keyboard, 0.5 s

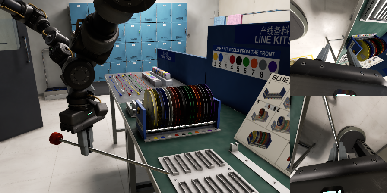R -166 300 541, 0 100 0, -50 0 -86, 6. L -275 256 979, 52 82 -21, 85 -48 23, 54. Base. Camera 413, -1 28 96, 100 3 0

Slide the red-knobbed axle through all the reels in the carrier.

R> a52 f6 w63 q19 x6 L> a3 f24 w17 i5 l19
